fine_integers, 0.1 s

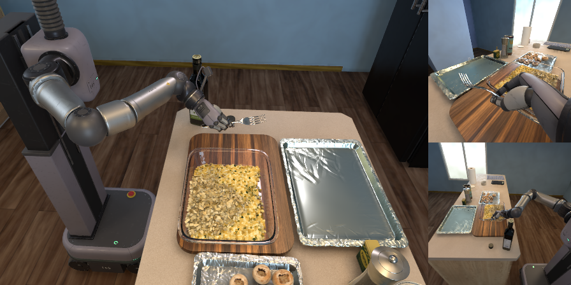R 600 -176 120, 71 23 -67, 31 -95 0, 0, tips 13 36 104, 14 43 104, 5 38 53, -8 36 47. Camera 592 -900 704, -4 74 -67, 100 6 0
59956,-17591,11952,-27244,-4342,-12119,0,1327,3566,10377,1407,4293,10446,502,3787,5280,-848,3604,4685

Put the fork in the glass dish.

59882,-18869,11940,-27209,-4840,-11792,0,1445,5052,9769,1692,2951,9796,500,3789,5270,-847,3601,4683
